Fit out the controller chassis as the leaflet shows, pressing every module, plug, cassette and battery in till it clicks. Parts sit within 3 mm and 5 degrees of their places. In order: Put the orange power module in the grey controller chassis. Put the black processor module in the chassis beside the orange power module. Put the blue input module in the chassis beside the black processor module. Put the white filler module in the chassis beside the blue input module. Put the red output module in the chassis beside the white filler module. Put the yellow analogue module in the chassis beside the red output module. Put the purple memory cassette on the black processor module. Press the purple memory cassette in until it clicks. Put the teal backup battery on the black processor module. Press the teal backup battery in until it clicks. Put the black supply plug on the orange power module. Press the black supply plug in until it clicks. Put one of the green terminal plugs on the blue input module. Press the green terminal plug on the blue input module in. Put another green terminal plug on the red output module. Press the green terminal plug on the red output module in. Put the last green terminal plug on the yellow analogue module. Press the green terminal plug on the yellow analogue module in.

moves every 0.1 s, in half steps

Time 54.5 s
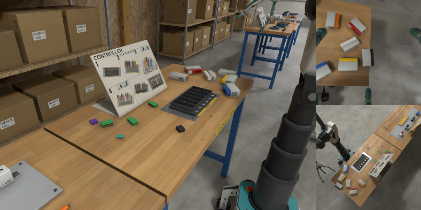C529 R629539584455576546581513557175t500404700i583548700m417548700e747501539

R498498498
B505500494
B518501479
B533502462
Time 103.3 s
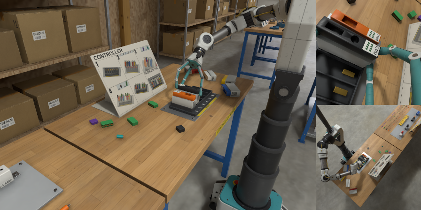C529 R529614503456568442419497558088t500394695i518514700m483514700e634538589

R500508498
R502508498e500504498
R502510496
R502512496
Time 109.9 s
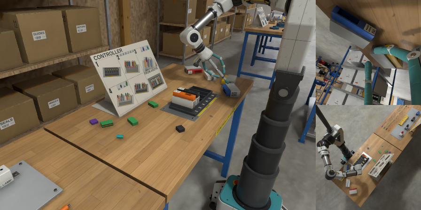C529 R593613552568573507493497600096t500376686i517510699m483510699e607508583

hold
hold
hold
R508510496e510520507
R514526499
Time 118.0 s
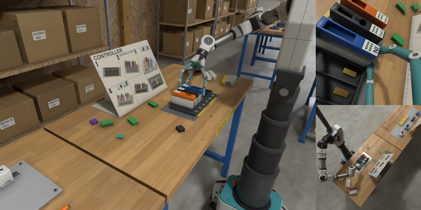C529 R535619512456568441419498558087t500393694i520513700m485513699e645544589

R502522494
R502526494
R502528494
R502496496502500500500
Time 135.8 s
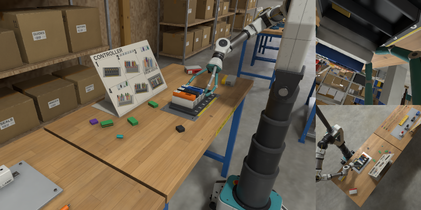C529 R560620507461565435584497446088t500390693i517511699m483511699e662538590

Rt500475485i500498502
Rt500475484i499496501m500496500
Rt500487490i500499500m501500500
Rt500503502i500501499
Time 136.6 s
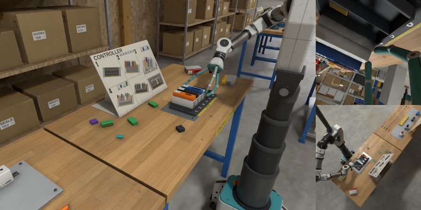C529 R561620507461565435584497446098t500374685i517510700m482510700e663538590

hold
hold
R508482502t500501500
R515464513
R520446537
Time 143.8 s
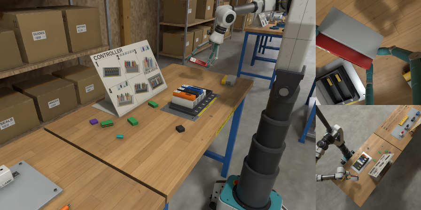C529 R572604572471596506595529492088t500393695i517513699m482513699e676517591

R489486397435522515500
R487490399435520513500
R487494399433520509500
R487498399434518507500
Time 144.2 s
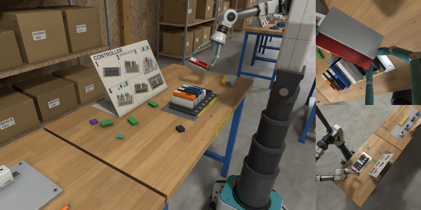C529 R569602552463589474591528469087t500393695i517513699m482513699e681520590

R487502397432518503500e508520496
R487508395434516501500
R487514395436514499500
R489522397440512497500
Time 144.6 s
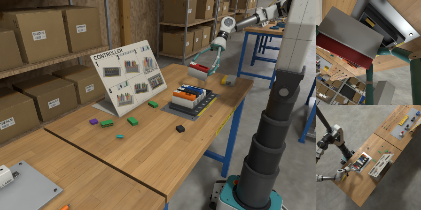C529 R567603533459573445587513452087t500393695i517513699m482513699e680524590

R489530409452508496500
R492536421466506496500
R495536446482504499500
R498532468
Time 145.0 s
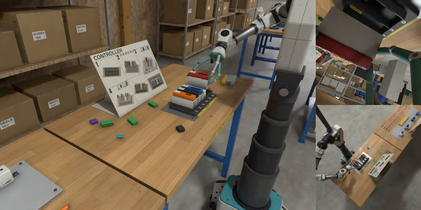C529 R565608518459560431585498448087t500393695i517513699m483513699e675532590

R501520484498500502500
hold
R500500496
hold
hold
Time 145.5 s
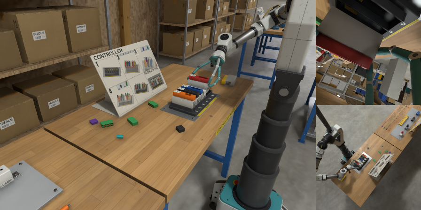C529 R565611517458558430585498448087t500393695i517513699m483513699e674534589

R500500496
R502504496500502500500
R502508496
R502510498
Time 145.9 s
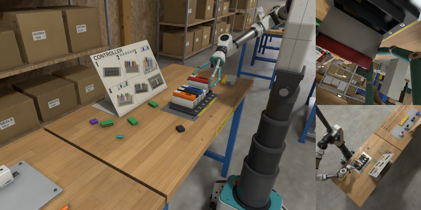C529 R565612516458558430585498447087t500393695i517513699m483513699e674534589

R500510498
R500510498
R500510496
R500510496
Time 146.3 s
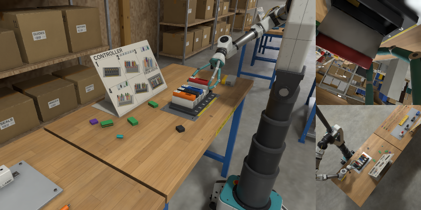C529 R565614517458558430585498447087t500393695i517513699m483513699e674535589

R500510496
R500510498
R502510498
R500510498
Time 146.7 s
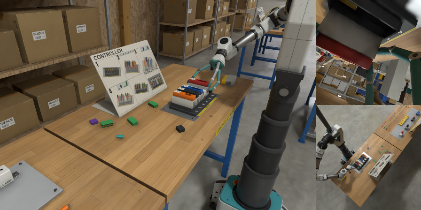C529 R565616516458558431585498447087t500393695i517513699m482513699e674536589

R500512498500500500500
R500514498
R500514498
R500514498
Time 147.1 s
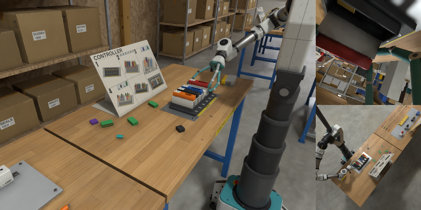C529 R565618516457558430585499447087t500393695i516513699m482513699e673537589

R500516498
R500518498
R500520500
R498522498
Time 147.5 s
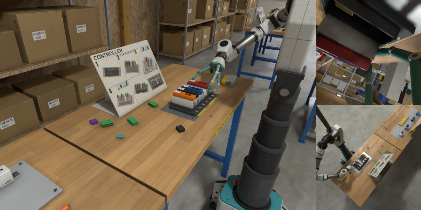C529 R566620516457558430585499447087t500392694i514513698m480512699e673538588

R498522498
R498524498
R498496498500500498500
hold
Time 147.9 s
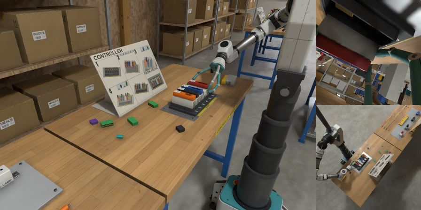C529 R566620517456558431585501447088t500393694i513513698m479512699e674539588

hold
R498498498498500496500
hold
hold
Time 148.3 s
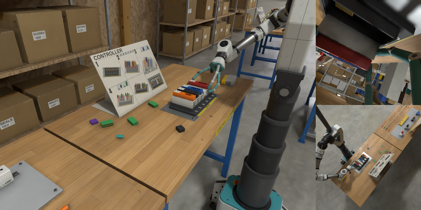C529 R566619516457558430585499447087t500393695i515513698m480512699e674539588

R502496496500500496500
R504494492
R509492490
R511492491
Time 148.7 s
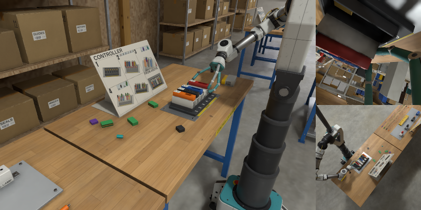C529 R566619516458558431585498447087t500391694i516511699m482511699e674538588

R511492491
hold
R510494493
hold
hold
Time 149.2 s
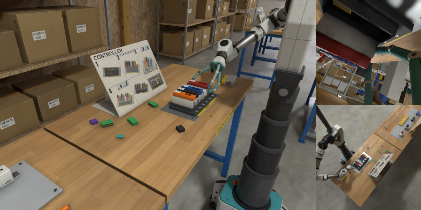C529 R566619516458558431585498447087t500390693i517510699m482510699e674538588

Rt500482491i501501502m501500502
Rt500475485
Rt500475485i501502503m501502503
R500498498500500500500t500482487i500502501m500502501
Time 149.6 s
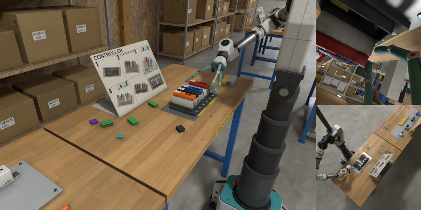C529 R568618515458558430585498447105t500364678i518511701m483510701e675537588

Rt500501501i499500499m500500499
R498498496t500510507i499499498
Rt500513509
Rt500508505
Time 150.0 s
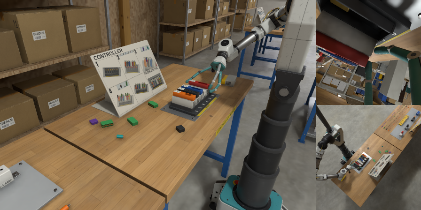C529 R567618515458558430585497447098t500373684i517510700m483510700e675537588

Rm499500500
Rt500501501
Rt500501501
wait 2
R508480502
R517462511
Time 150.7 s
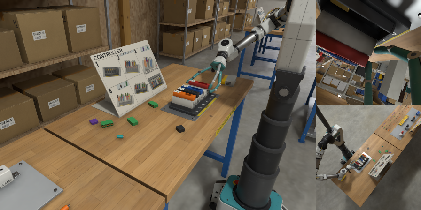C529 R567618515458558430585497447097t500375686i517510699m483510700e675537588

R528442532500502496500
R535434552499502490500
R536438570495508472500
R536448576494514452500
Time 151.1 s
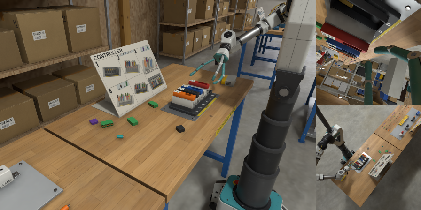C529 R573608523460560430583492446097t500375686i517510699m483510700e682530588

R532462574495518438500
R529472568497522432500
R525482559500524430500
R523488555502526430500
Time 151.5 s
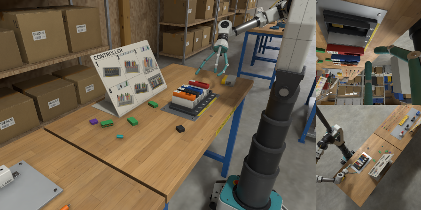C529 R579603536477570433567461436097t500375686i517510699m483510700e681525589

R521490551505526432500
R520492549509528432500
R520494547513530433500e451482514
R520496545515532433500
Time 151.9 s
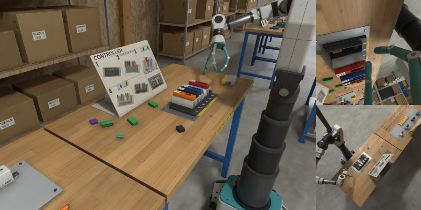C529 R584603546496578438535443426097t500375686i517510699m483510700e673523591

R520498545519532435500
R520500545521532437500
R520502543525532439500
R520504543529534439500
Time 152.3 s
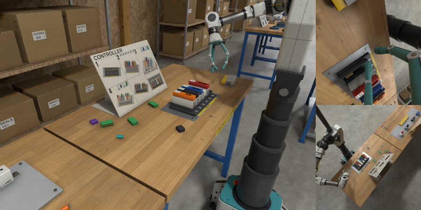C529 R589604555515583446498446416097t500375686i517510699m483510700e664521593

R520506543533534442500
R520508541535534444500
R522512541537532448500
R522516541537532452500
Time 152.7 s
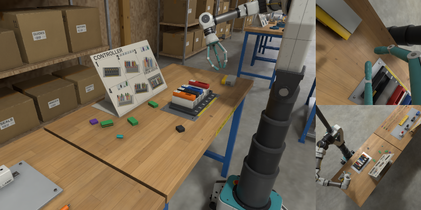C529 R594606563534584458465470411097t500375686i517510699m483510700e654519594

R524520537534528460500
R524524531528522467500e466494500
R521528521519512479500e482500499
R517526511e490502499
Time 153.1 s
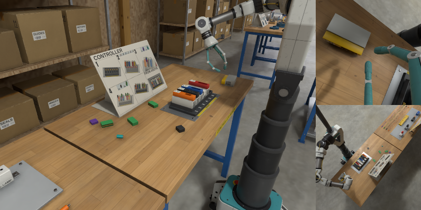C529 R598610570546582466448494415097t500375686i517510699m483510700e648518594

Re500506500
R506508498
hold
hold
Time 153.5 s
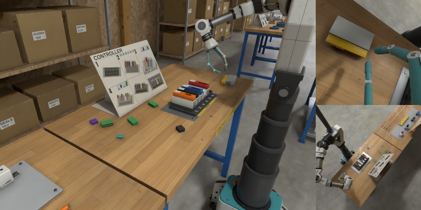C529 R600612571547582467448496415097t500375686i517510699m483510700e648519594

hold
R504512492
R511526489
R515544483500496500500
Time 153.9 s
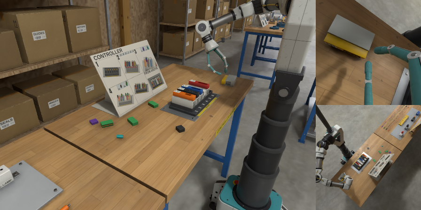C529 R601615570547582467448496415097t500375686i517510699m483510700e648520594

R517552479500494502500
R517556475500492502500
R517554473
R515546477500496500500
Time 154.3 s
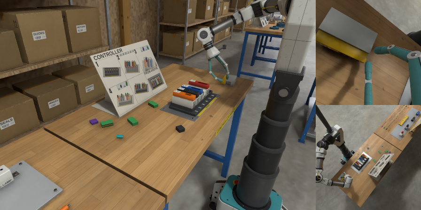C529 R604625566548582469452495413097t500375686i517510699m483510700e648524594

R513536483
R511524491
R508514498
R506506500
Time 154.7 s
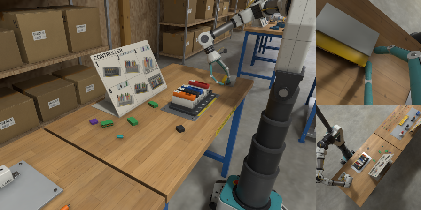C529 R605629565549582469452496412097t500375686i517510699m483510700e648526593

hold
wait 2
Rt500510506
Rt500526513
Rt500520510
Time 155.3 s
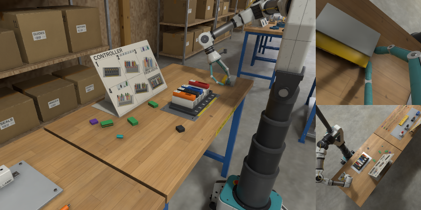C529 R606630566549582469452496412091t500385692i517510700m483510700e648526593

Rt500523509
Rt500527510i500496500m501496499
Rt500527509i500492499m501492498
Rt500528509i499486498m502486497
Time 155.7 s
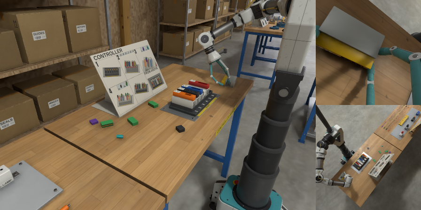C529 R606629566549582470452496412089t500396696i518517701m482517700e648526593

Rt500528508i499480496m502480495
Ri496477495m504477494
Ri494476494m507475494
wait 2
R500478496
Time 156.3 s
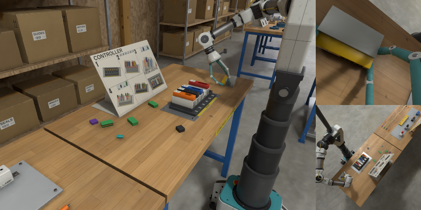C529 R606629566549582470452496412088t500394695i518514700m483514700e648526593

R496454492
R487426481498498504500
R476410467494496506500
R466410456483486519500
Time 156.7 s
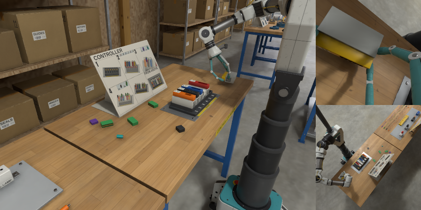C529 R604620563547582469453494412088t500393695i518513700m483514700e650523594

R461418450472478531500e528478501
R463438450464470542500e540488500
R465452450461468548500e546496498
R468466454463468552500e554504497
